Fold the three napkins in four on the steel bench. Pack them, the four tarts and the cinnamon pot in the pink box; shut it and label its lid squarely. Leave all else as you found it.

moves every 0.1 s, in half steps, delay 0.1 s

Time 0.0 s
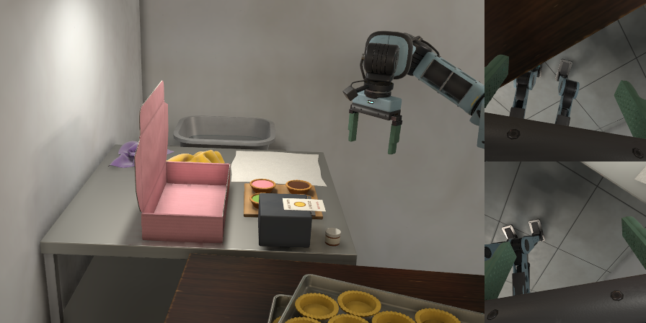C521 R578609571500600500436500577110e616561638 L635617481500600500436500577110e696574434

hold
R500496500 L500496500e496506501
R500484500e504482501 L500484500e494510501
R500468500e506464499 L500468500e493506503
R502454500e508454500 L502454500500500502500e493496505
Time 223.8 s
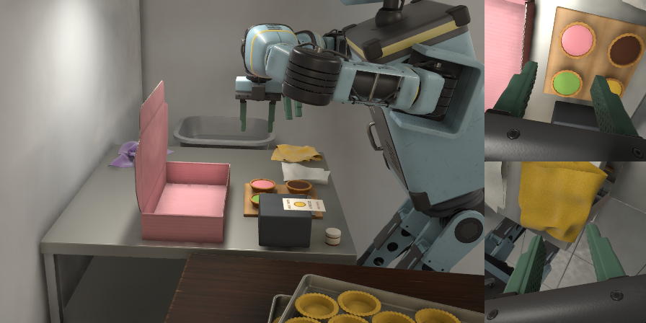C521 R541619671510591459451540577043e586572753 L507602580500600500600501495056e527551505

R488482497514466511504
R488482497516466512500
R488484497516468512500
R490484498516468510500
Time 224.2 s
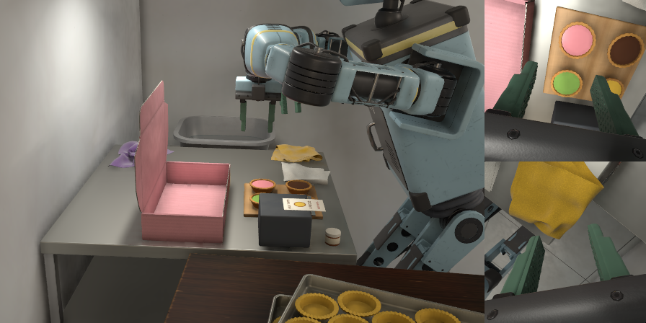C521 R539615671511595472429527565047e576574750 L507602580500600500600500495056e527552505

R490484498514468509505
R489486495514470511500
R488488497514472511500
R490488498512472509500
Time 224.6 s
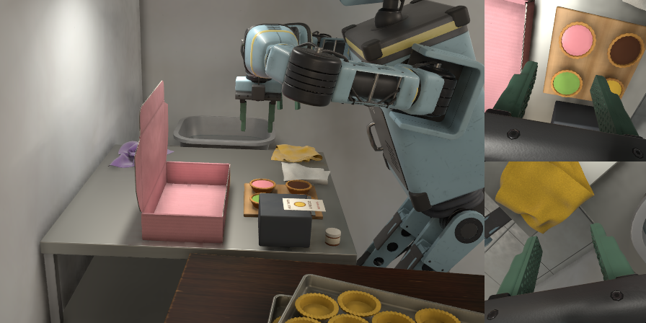C521 R537612670508599485414514549052e567574746 L507602580500600500600500495056e527552505

R490488498512474509504
R490490498510476508500
R493490496509478506500
R495492497509482506500
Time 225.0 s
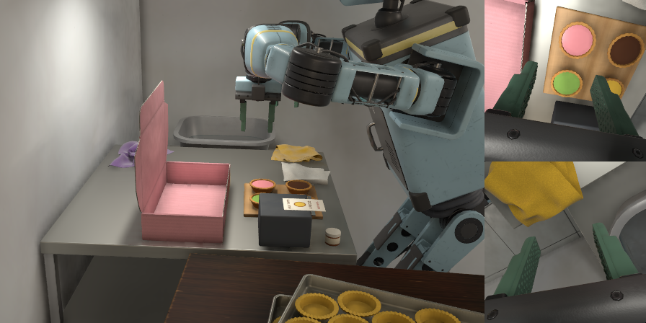C521 R534609670503600495405505531056e559574742 L507602580500600500600500495056e527552505

R494494499509486506505
R494494499505488505500
R496496499503492503500
hold
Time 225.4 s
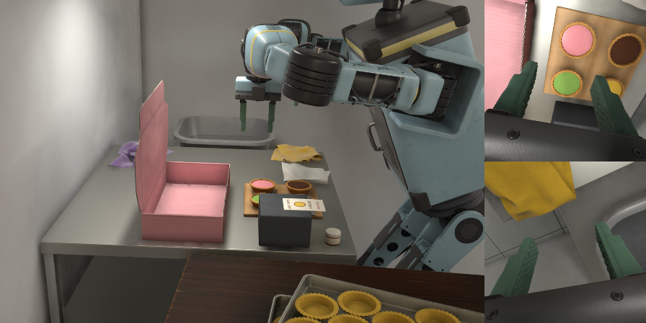C521 R533608669500600499403500523061e556573740 L507602580500600500600500495056e527552505

hold
R502506492500498500497
R501514484500496500494
R501520478500496500500
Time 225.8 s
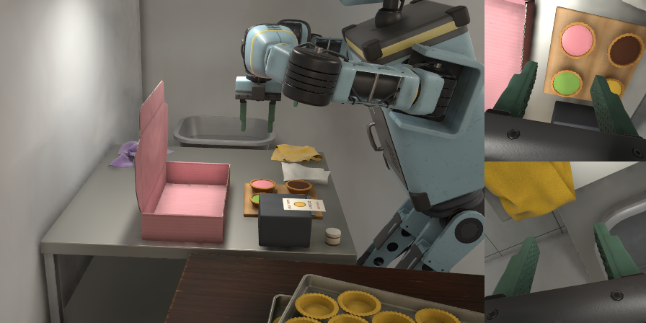C521 R533609668500600500402500521055e555573740 L507602580500600500600500495056e527552505

R502522474500496500496
R503526470500494500500
R501530466500494500497
R502532462500494500500
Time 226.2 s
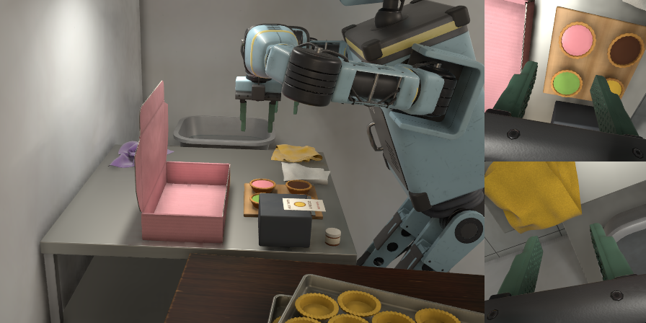C521 R534614662500600500401500517048e551577736 L507602580500600500600500495056e527552505

R503534460500494500497e472516471
R503534460498494500500
R503534460498494500497
R502534462500492500500
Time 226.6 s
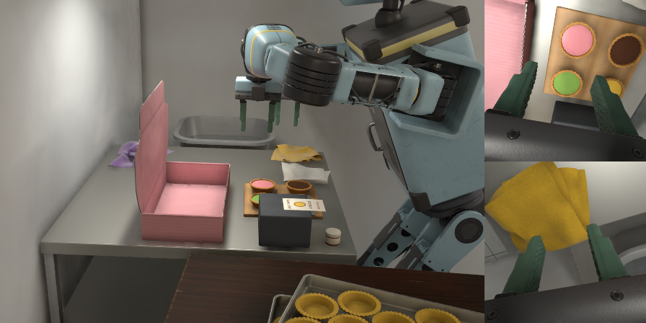C521 R534622653500600500401500512042e543582728 L507602580500600500600500495056e527552505

R502532464500492500497
R502530464500494502500
R501528466500496500497
R502524472500496500500
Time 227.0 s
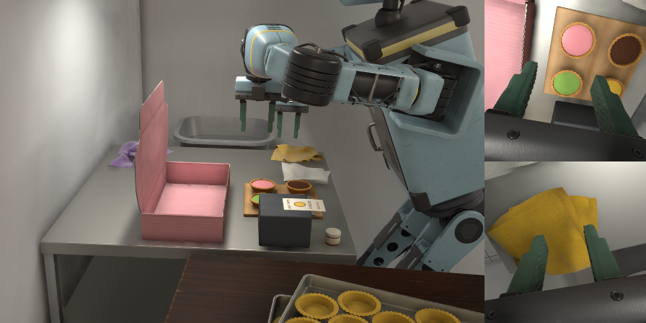C521 R535629645500600500400500507036e539587720 L507602580500600500600500495056e527552505

R501520476500496500497
R502516482500496500500
R501512486
hold
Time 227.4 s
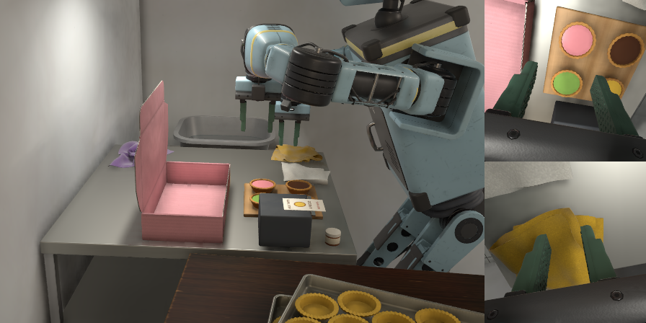C521 R535632641500600501400500505033e537589717 L507602580500600500600500495056e527552505

hold
R500500500
hold
R500502500
R500506498
R501512494500500500503
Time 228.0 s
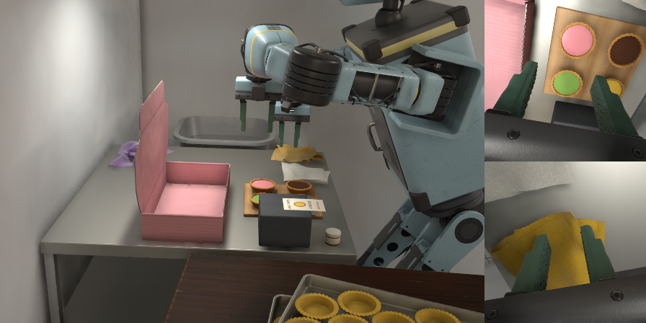C521 R535633640500600500400500505033e537590716 L507602580500600500600500495056e527552505

R502516492
R504520493
R504524493
R504524493
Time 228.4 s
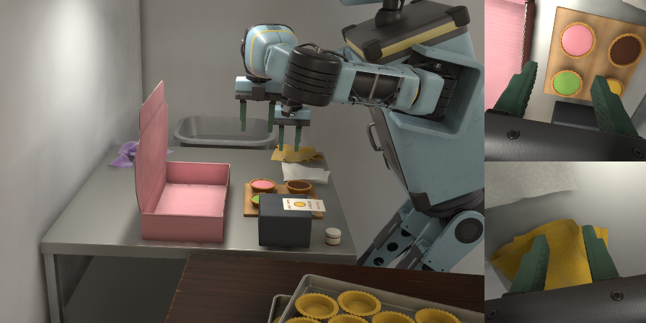C521 R536637639500600500400500505036e537593715 L507602580500600500600500495056e527552505

R504522493
R503520495
R500520498
R498520500
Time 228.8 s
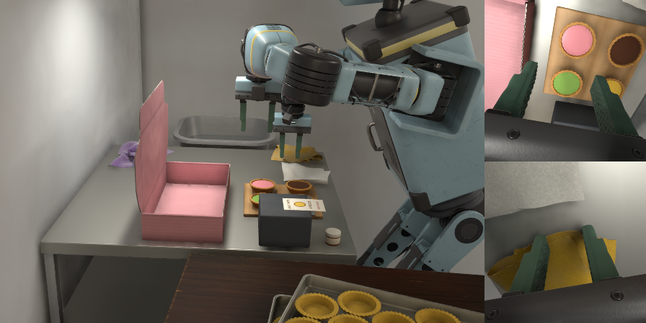C521 R536641637500600500400500505036e537595714 L507602580500600500600500495056e527552505

R500520500
R500518500
R500514500
R500512500500500500495
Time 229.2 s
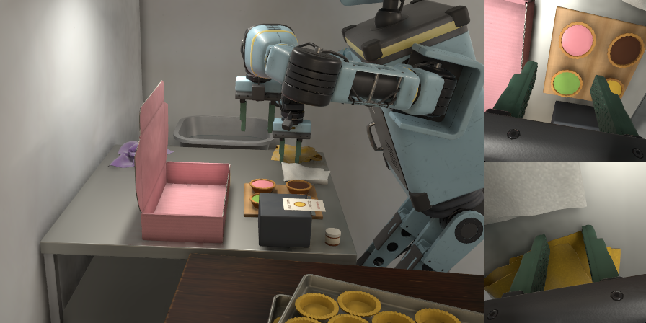C521 R536645637500600500400500505036e538597714 L507602580500600500600501495056e527552505

hold
hold
R498512502
R498512502500500502494
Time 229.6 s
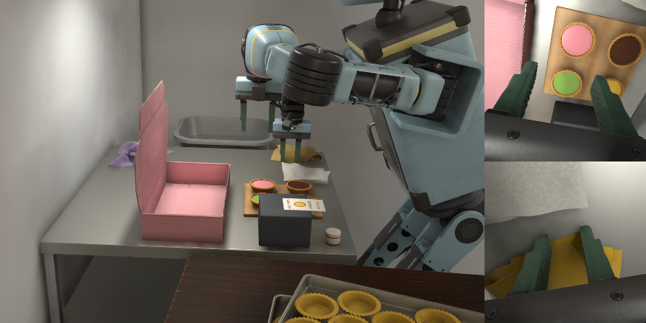C521 R536645637501600501400501505031e538597714 L507602580500600500600501495056e527552505

hold
R498512502500500502494
hold
R498512502498500502495
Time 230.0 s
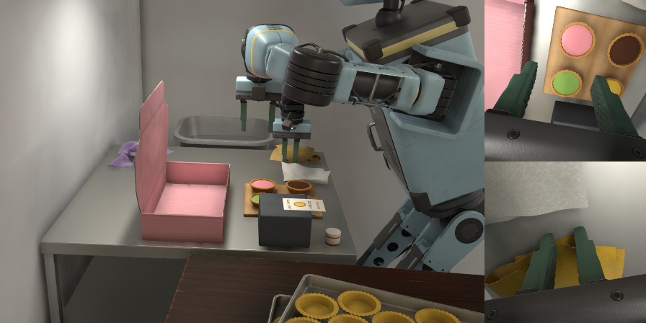C521 R536645637501600501400501505020e538597714 L507602580500600500600501495056e527552505

hold
R498512502500500502494
hold
R498512502500500502497
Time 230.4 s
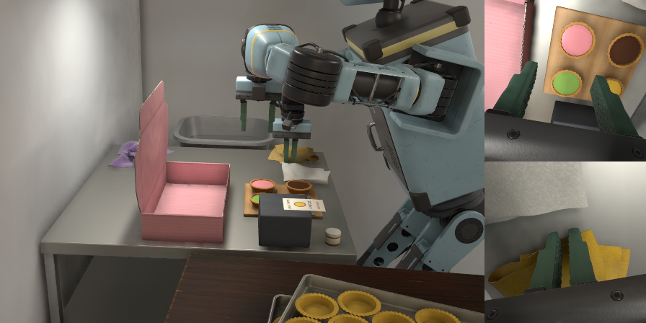C521 R536645637500600500400500504009e538597714 L507602580499600500600501495056e527552505

hold
hold
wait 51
R498506500
R498500502
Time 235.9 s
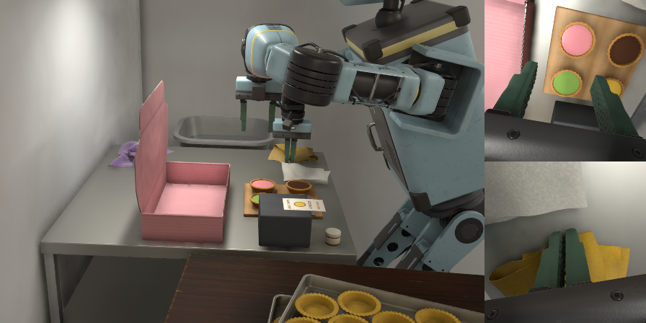C521 R536645637500600500400500504004e538597714 L507602580499600500600501495056e527552505

R498494502
R498490500500500500507
R496492499
R492496500500500500509
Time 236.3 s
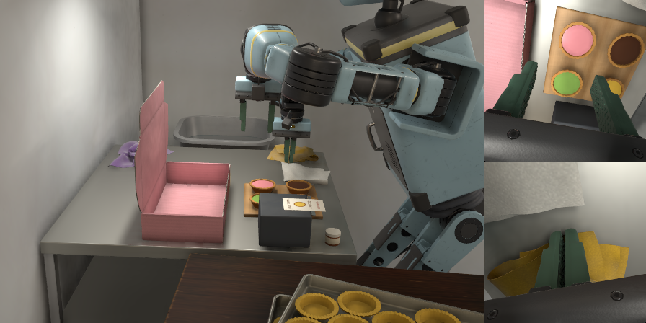C521 R536643637500600500400500505009e538596714 L507602580499600500600501495056e527552505

R485498501
R484500500500500500509
R484500500
R485498501
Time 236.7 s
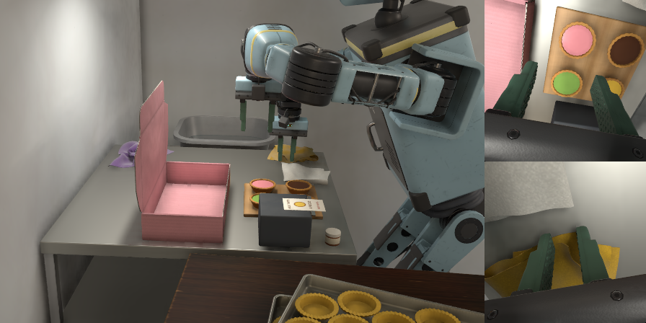C521 R533643638500600500400500505027e537596714 L507602580499600500600501495056e527551505

R491496502500502500500
R493494503500506500505
R495492503500512500500
R495490503500516500500
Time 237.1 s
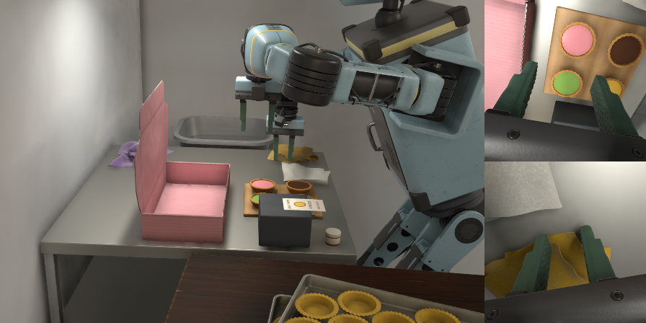C521 R531642638500600500400500507032e537595714 L507602580499600500600501495056e527552505

R497490505500520500500
R496488507500522500505
R496486507498524500500
R496484507498528500500e502490509
